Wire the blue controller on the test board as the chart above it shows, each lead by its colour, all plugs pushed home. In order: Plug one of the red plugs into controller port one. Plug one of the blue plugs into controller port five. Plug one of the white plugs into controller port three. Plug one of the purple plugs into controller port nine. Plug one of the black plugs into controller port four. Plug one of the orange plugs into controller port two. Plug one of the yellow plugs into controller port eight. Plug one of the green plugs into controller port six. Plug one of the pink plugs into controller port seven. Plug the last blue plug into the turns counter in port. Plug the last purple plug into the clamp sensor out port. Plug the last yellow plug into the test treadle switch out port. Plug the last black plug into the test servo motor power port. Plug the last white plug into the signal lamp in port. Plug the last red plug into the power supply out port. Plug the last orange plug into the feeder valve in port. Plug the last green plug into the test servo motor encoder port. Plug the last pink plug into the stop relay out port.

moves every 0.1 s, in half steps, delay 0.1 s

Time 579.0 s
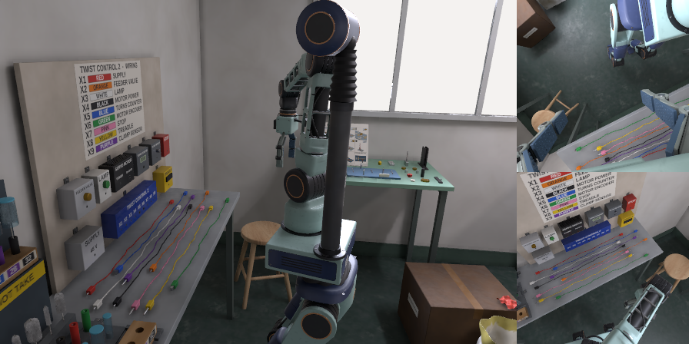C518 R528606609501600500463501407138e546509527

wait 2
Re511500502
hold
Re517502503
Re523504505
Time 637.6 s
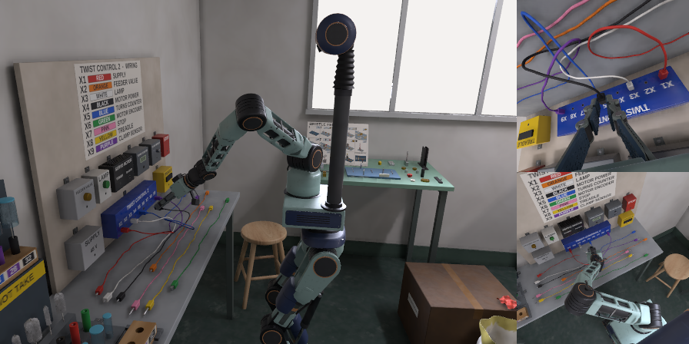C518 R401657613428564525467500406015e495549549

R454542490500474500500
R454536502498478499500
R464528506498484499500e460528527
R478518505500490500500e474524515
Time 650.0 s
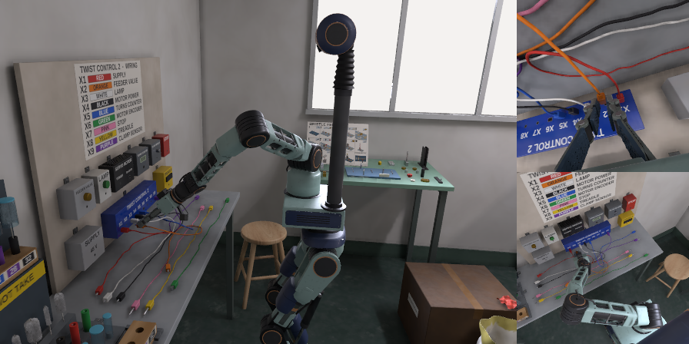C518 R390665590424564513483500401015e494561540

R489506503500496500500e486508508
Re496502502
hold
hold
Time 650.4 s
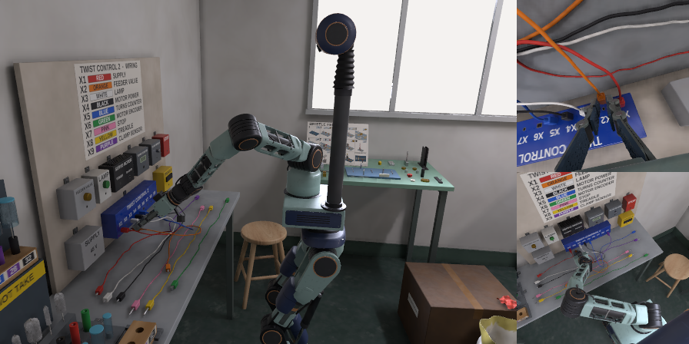C518 R386668590424564509488500401015e490564542

R495494504
R489490510
R484488511
R482490510
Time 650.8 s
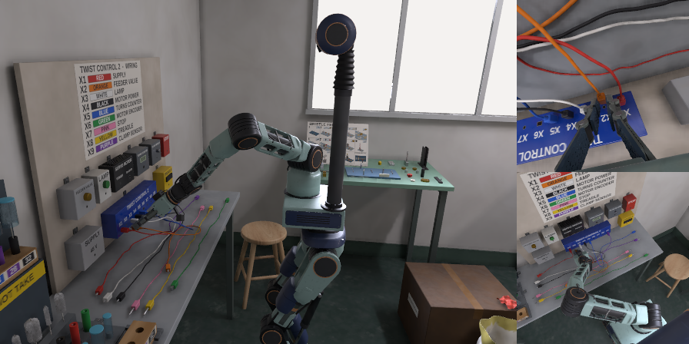C518 R385667591424564510487500401015e490563543

R482496506
R480498502499498502500
R479500504
R475498503
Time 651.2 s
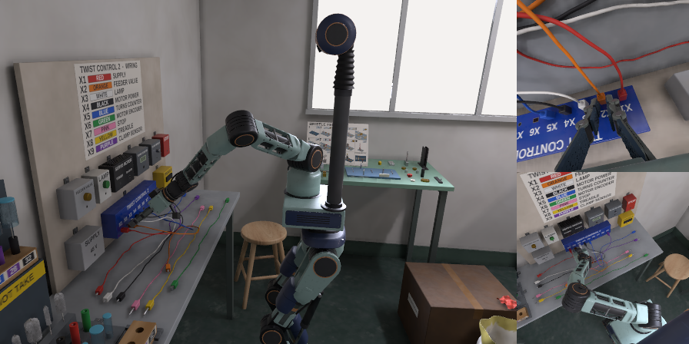C518 R381665593424564509488500401015e487562546

R472500504
R469500504
R477500502501500503500
hold
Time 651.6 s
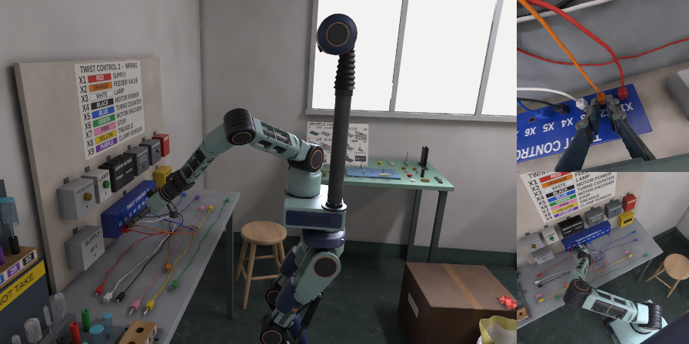C518 R379665593425565509488500401015e485561549

R477500502
hold
R479500504
R490500501
R502500501
R503498499
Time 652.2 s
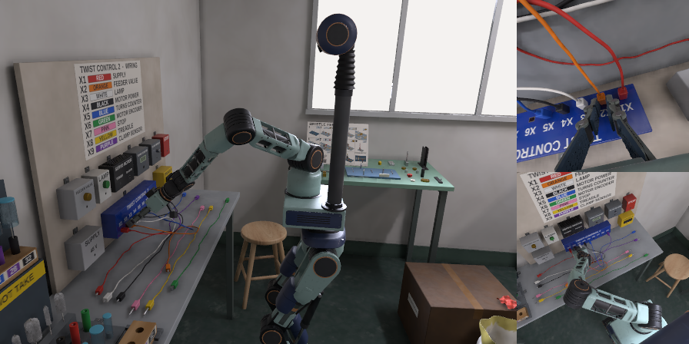C518 R379665593425565509488500401015e485561549

R503498499500500500500
hold
hold
R503498499500500500512
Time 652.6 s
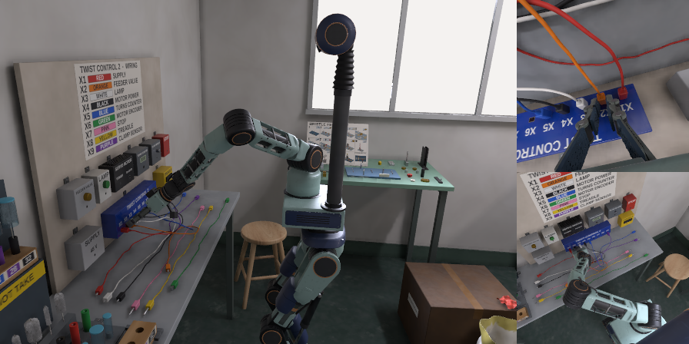C518 R379665593424565509488500401015e486561548

hold
hold
hold
hold
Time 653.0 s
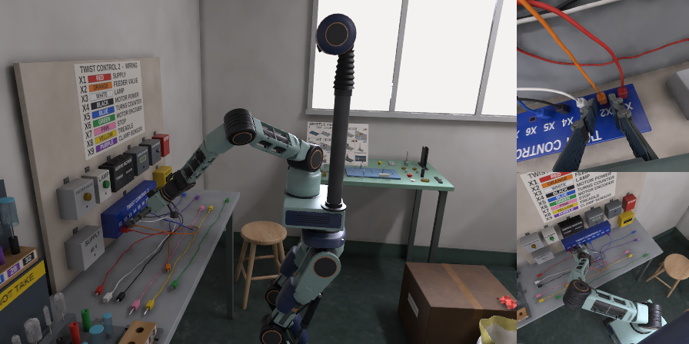C518 R380665593424565509488500401027e486561548

hold
R510494499
R520482498
R537466497500504500500e536470484
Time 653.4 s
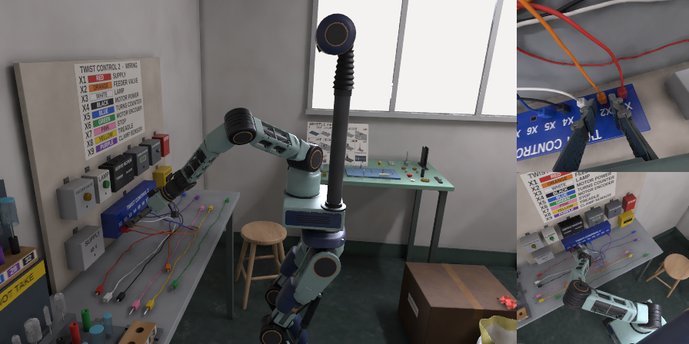C518 R381664593424565509488500401027e486560548

R550456498500510500500
R556452504500518500500
R556460523500526500500
R554478545500532500500
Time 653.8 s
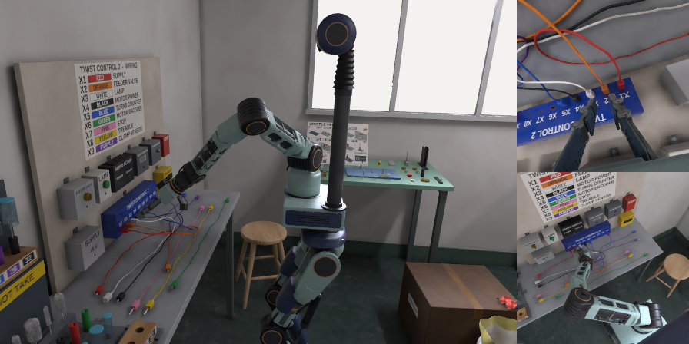C518 R392654593425565516479500402027e496552545

R550496564500536500500
R550504575500536500500
R551508581501536498500
R548508582501538498500
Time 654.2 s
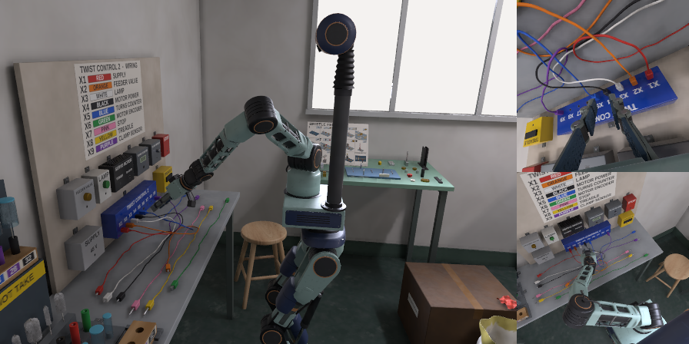C518 R405653610433565537451499413027e502550542

R550510583502538501500
R549510580502536501500
R549508580500536500500
R551508581500538500500
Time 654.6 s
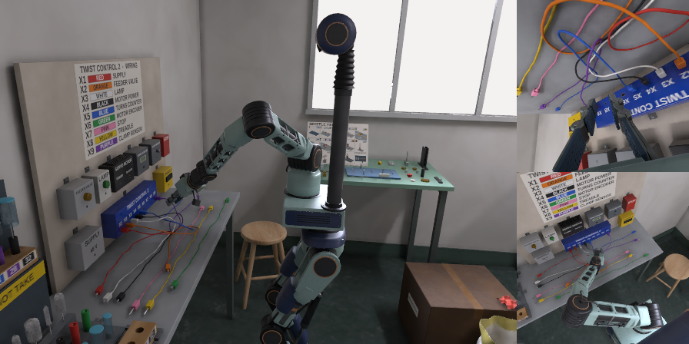C518 R415655628446564554429499430027e499554541

R551510581501538498500
R550510578501536498500
R551510581500536500500
R552508579500538500500
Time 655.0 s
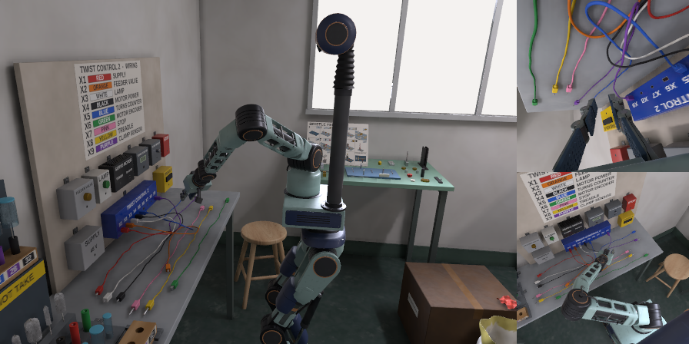C518 R425657644461564566414500449027e495556543

R550508578501538498500
R549508577501536498500
R550510578500536500500e456512541
R547516572500536500500e455518543
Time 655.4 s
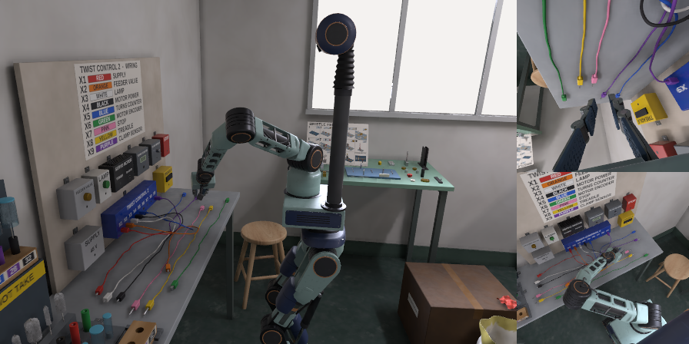C518 R436659661481564574403500475027e486560548

R539524559500536500500e455528538
R525538539502536501500e456544529
R513548520500530500500e461550521
R505540508500522500500e473544514
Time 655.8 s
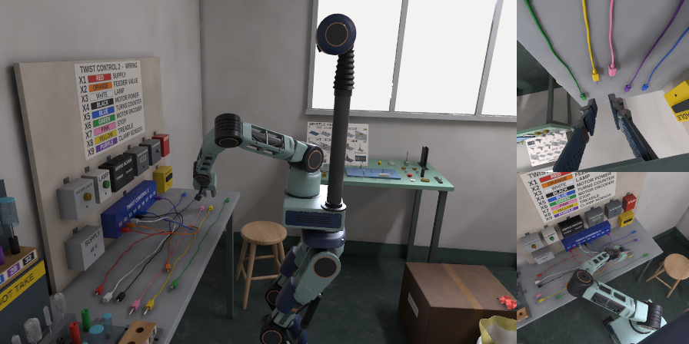C518 R444666673502564577400500502027e476566557

R502530501500514500500e483530508
R501514498500506500500
hold
hold
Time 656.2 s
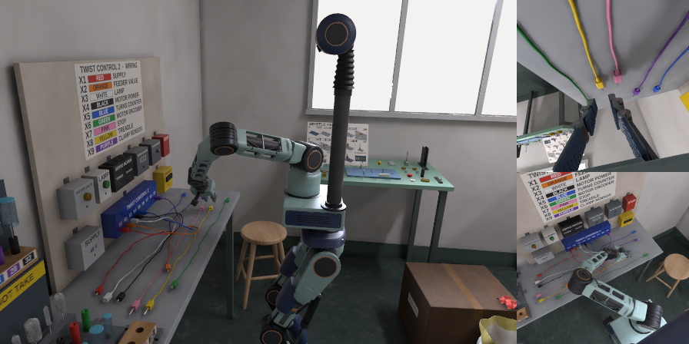C518 R444671673509564576401500512027e472573559

R498500499500500500500
hold
R499504502
R500512504
R500522507
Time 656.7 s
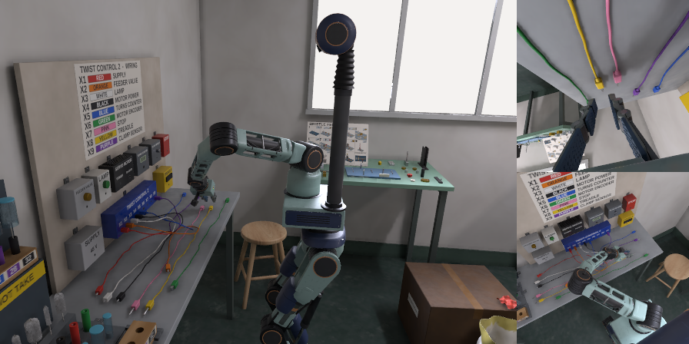C518 R444672673509564576401500512027e472573559

R499530509
R500532507
R502530504
R502522501
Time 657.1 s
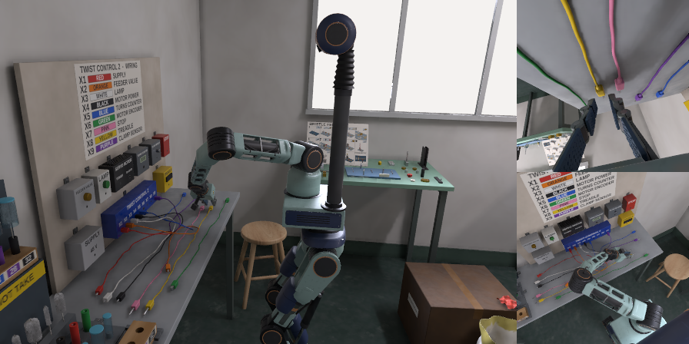C518 R444678675509564576401500512027e470578560

R498516499
R498510499
hold
hold
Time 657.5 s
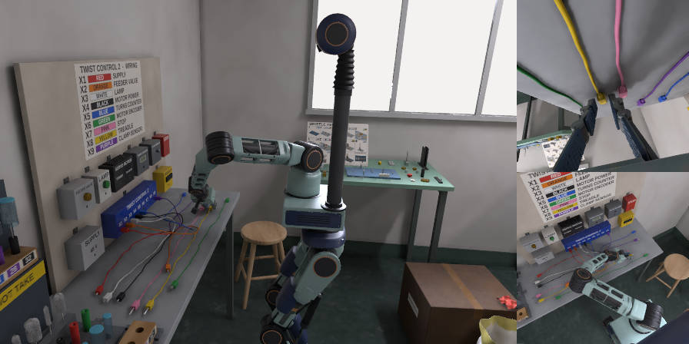C518 R444681675509564576401500512027e469581560

R500500500500498500473
hold
R500500500500500500500
hold
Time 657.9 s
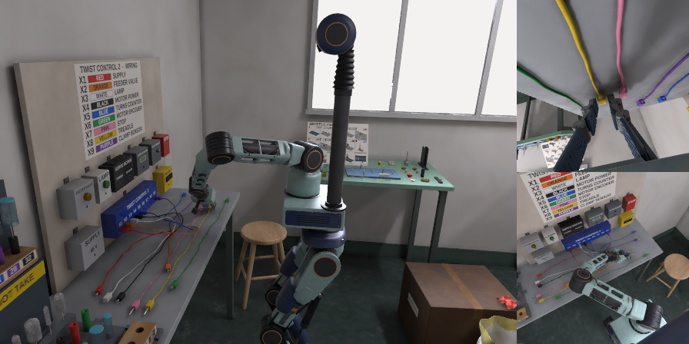C518 R444682675508564576401500511018e469581560

hold
hold
hold
hold
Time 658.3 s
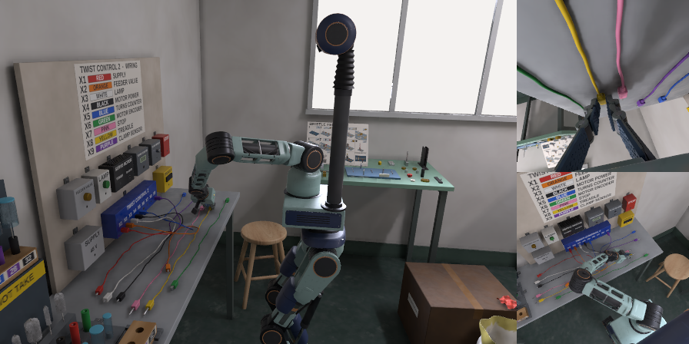C518 R444682675509564576401500511015e469581560

R497488501500498500500
R490474501500494500500
R481456500500488500500
R476442501500484500500
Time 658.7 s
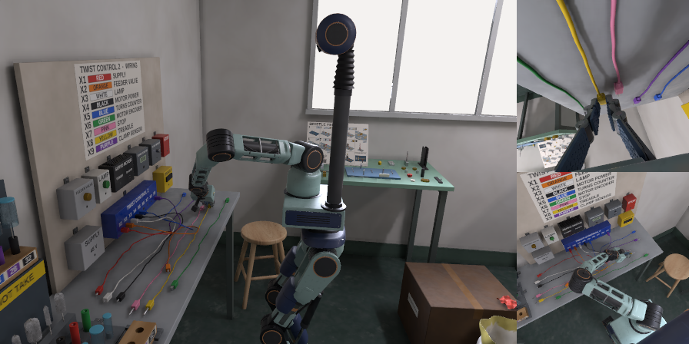C518 R443678675506564577400500508015e469579560

R472442499500478500500
R473450495500472500500
R474458489502466501500
R473462486502464501500
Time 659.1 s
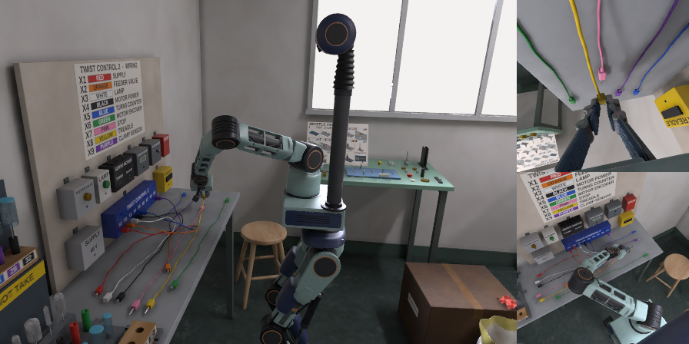C518 R437666674491564576401500489015e474568559

R475464487501464498500
R475466487501464498500
R475468487500462500500
R474470484500462500500
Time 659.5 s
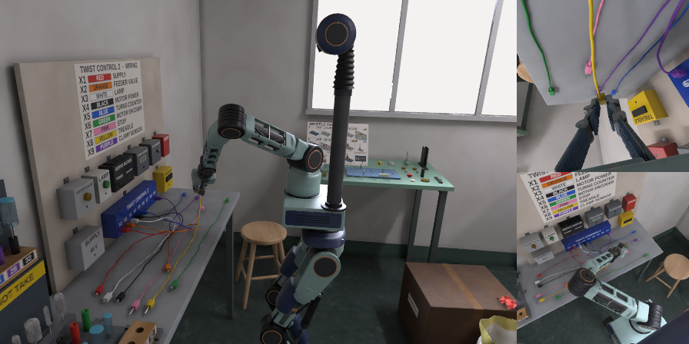C518 R431658671471564571408500461015e479558559

R474476481500464500500
R471486478500464500500e508482510
R470498472499464502500e499496509
R471506468499462502500e494500510
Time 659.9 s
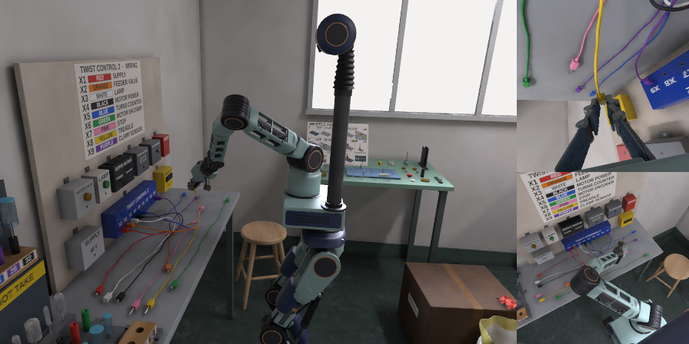C518 R425654666452564560422500437015e482551562

R470510469502462501500e487504513
R470510469500464500500e485506517
R469510467500464500500e485504521
R471510468500464500500e483504527
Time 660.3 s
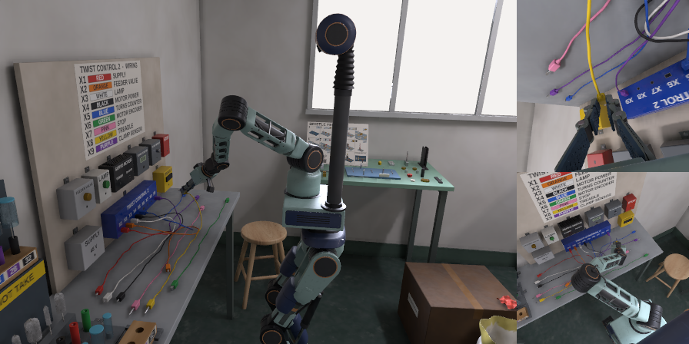C518 R418656659437564544443500418015e480552564

R468512468500462500500e479510527
R465514473500464500500e474516531
R461522483500468500500e467526534
R456530492500470500500e462536538
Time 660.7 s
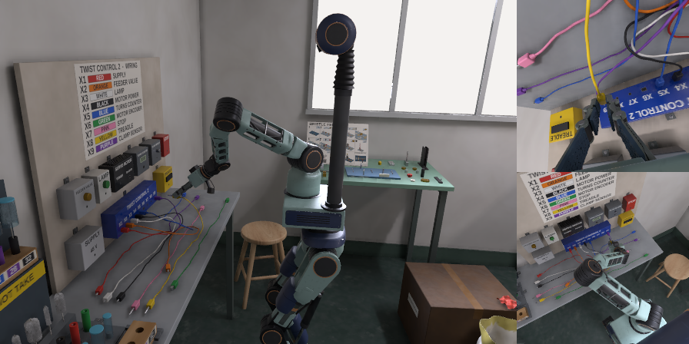C518 R411659652428564526467501406015e475554569

R453536499498474499500e461542540
R454536502498478499500
R465528504500486500500
R479518504502492501500
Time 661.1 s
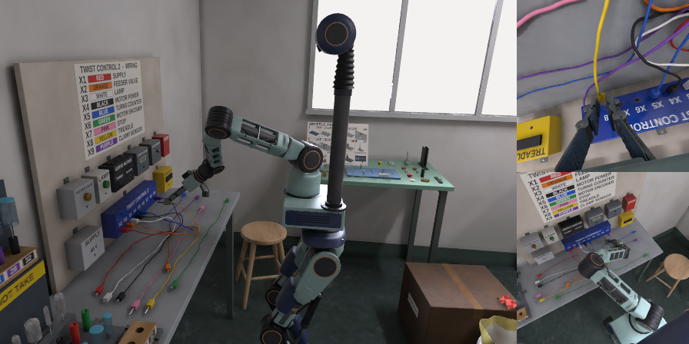C518 R401666652425565511485500401015e467563578

R490508501499496502500
R496500500499498502500
R502500501
hold
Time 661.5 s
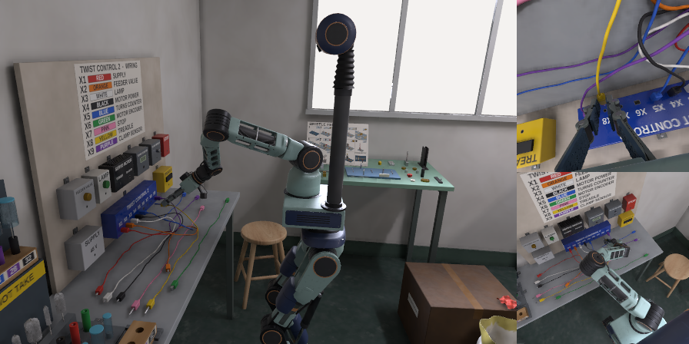C518 R399668652424564509488500401015e465566580

hold
R493494503
R487488506
R483486508
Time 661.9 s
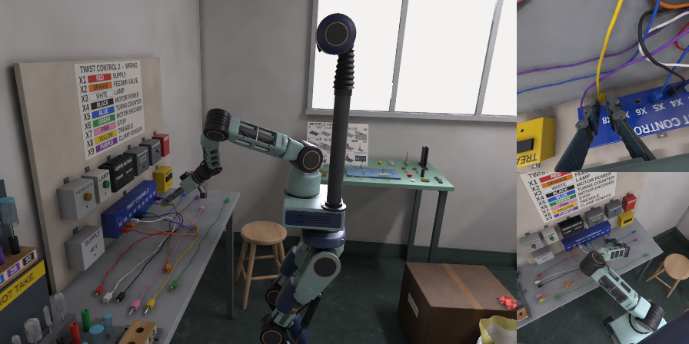C518 R398667653424564509488500401015e465565581

R481488507
R481494505
R479500504
R475500503e496510500
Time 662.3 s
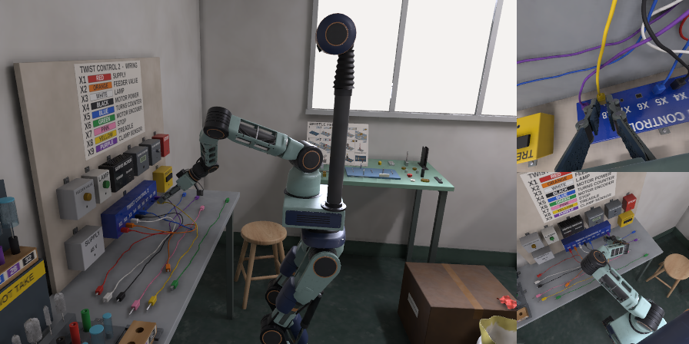C518 R394666654424564509488500401015e465564583

R472500504
R470498503
R465500504
R465500504
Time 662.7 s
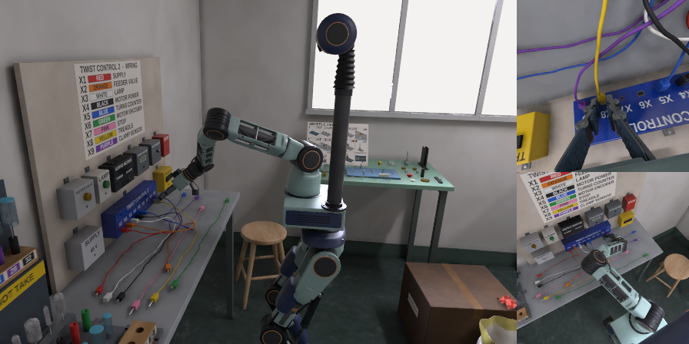C518 R390666655425565509488500401015e464565583

R465500504
R478500501
hold
hold
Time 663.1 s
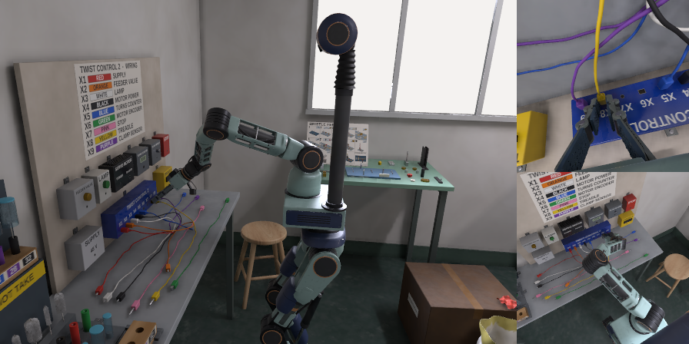C518 R387666655425565509488500401015e464566585

R491500499
R503500499501500503500e500504496
R504500498e500504496
Re500504496
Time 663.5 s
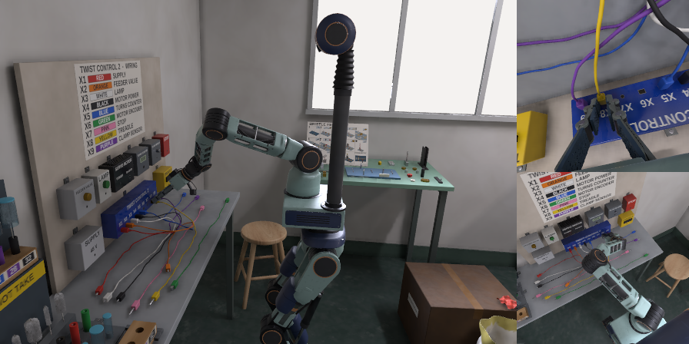C518 R387666655424565509488500401015e464566584

R503498499
hold
R503498499500500500512
hold
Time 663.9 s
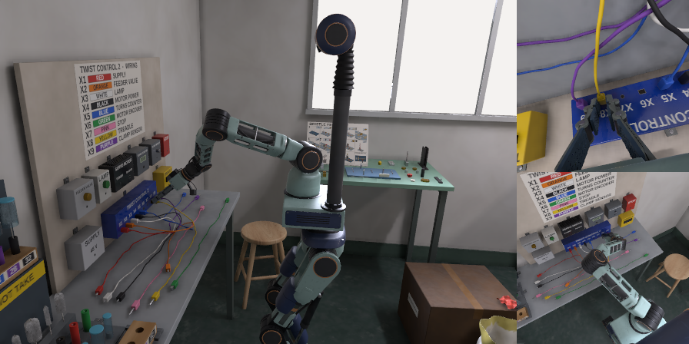C518 R387666655424565509488500401016e464566584

hold
hold
hold
hold
R510494499
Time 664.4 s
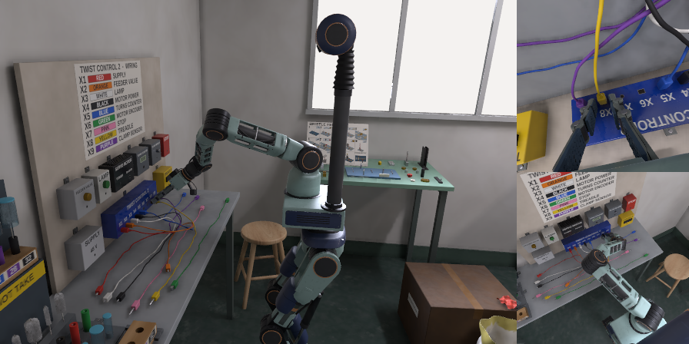C518 R388665655424565509488500401027e464566583

R523482498
R535466496500504500500
R548456494500508500500e527456475
R552456499500516500500e534454467
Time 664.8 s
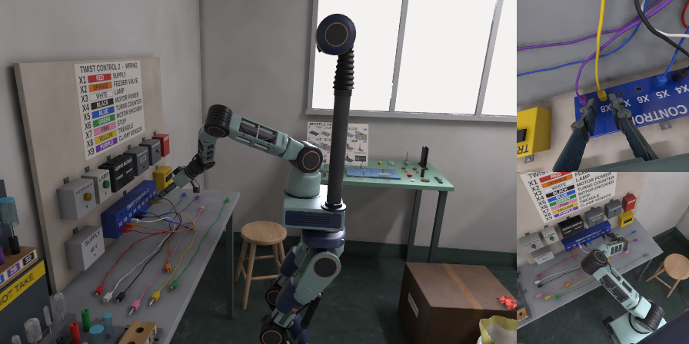C518 R392661655424564510487500401027e467561582

R552460507498526499500e538454465
R554476519498532499500
R555492532500536500500
R559506541500538500500
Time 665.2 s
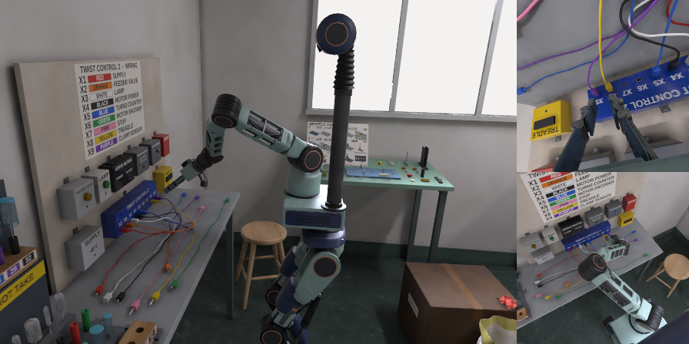C518 R404653656427565523470500405027e474552575

R560510544500536500500e505510477
R560512547500536500500e500516477
R559512546500538500500
R559512546501538498500
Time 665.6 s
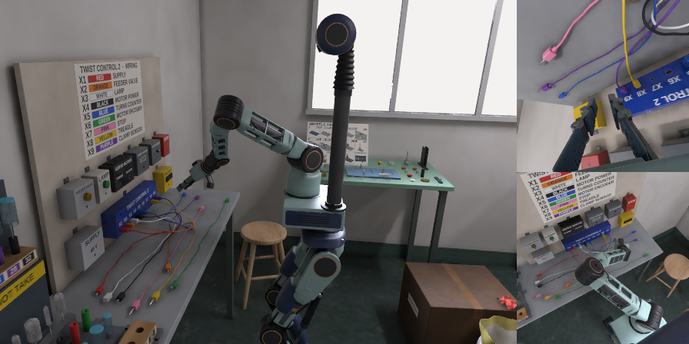C518 R417655666436564542444499417027e476553570

R562512545501538498500
R562510545500536500500
R562510545500536500500
R560512547501536498500
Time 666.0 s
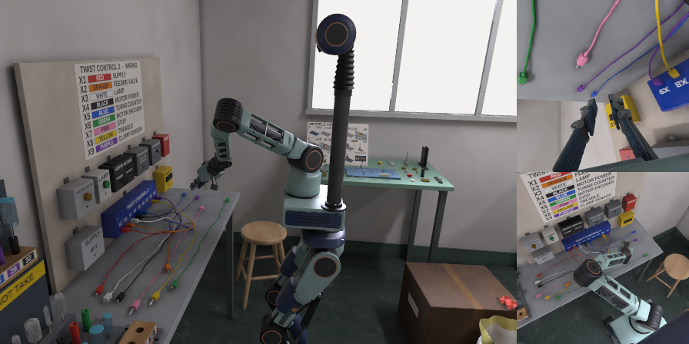C518 R431657676451565558423499436027e475555569

R562512545501538498500
R560512544500538500500
R562512545500538500500
R562512545500536500500
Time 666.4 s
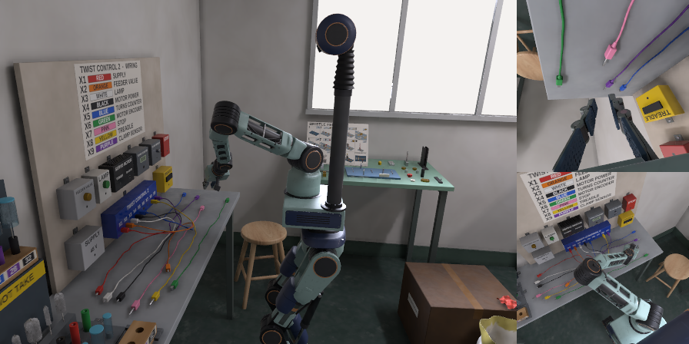C518 R444660686469564570408500460027e473558570

R560512544500536500500
R556516539500538500500
R547522534501536498500
R531532522501534498500
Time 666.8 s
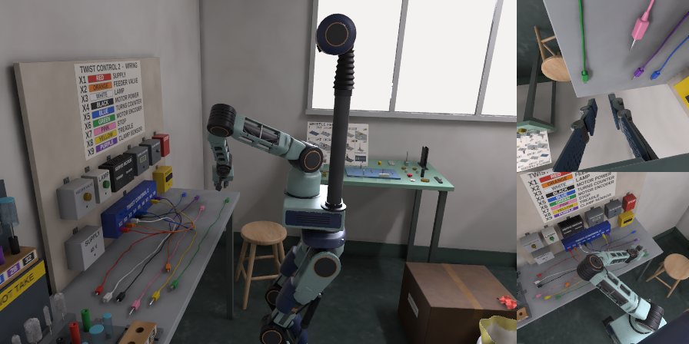C518 R457663696490564576401499487027e469561576

R517538511500532500500
R507534504500524500500
R502524501500514500500
R500512500500508500500
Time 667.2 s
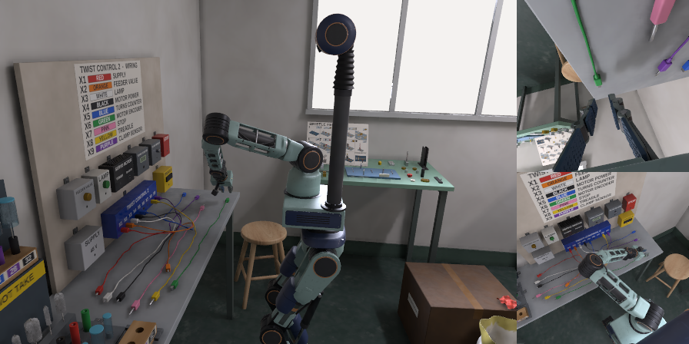C518 R462670700508564576401500510027e464569578

hold
hold
hold
R501508503
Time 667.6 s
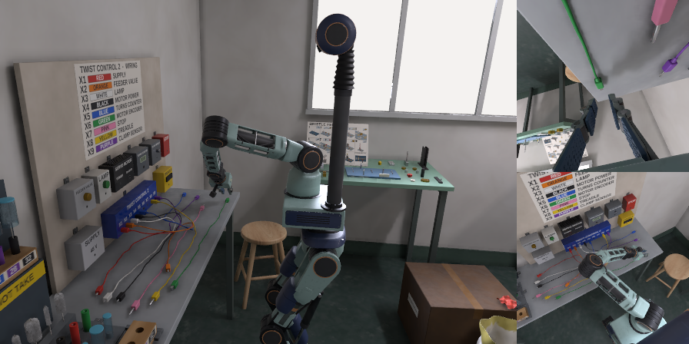C518 R462672700511564576401500514027e464571579

R501516506
R500526507
R501532506500502500500
R501530506
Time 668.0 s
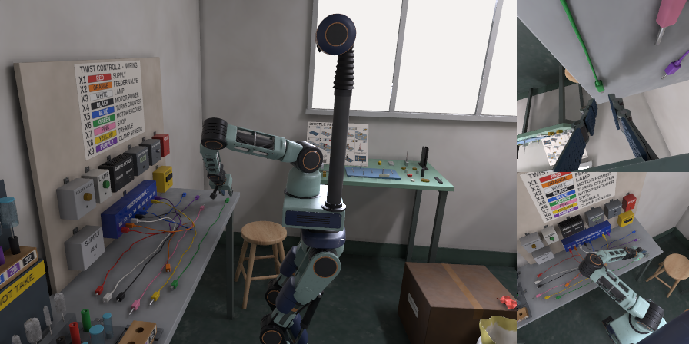C518 R462675701511564576401500514027e462574580

R501526503
R500520500
R498514499
hold
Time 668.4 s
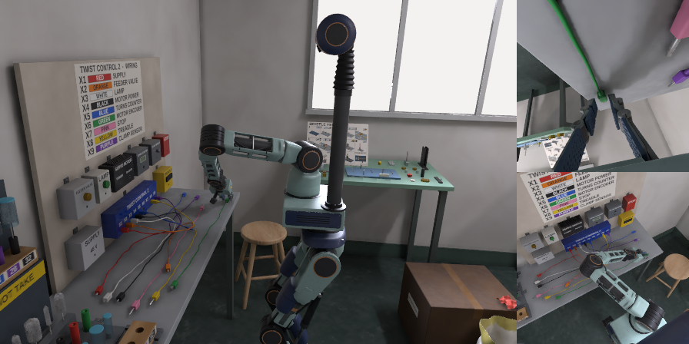C518 R462681701511564576401500515027e461580581

hold
R500500500500500500473
hold
hold
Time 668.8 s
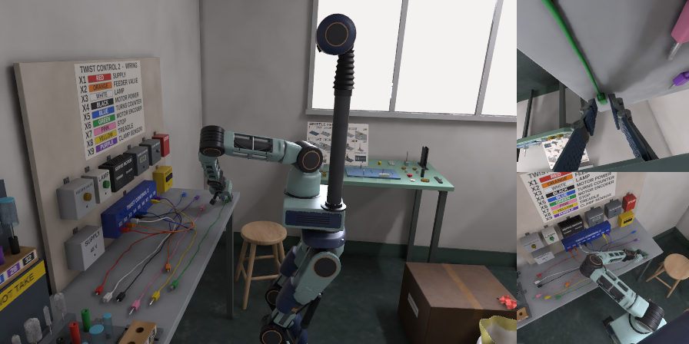C518 R462682701511564576401500515026e460580581

hold
hold
hold
hold
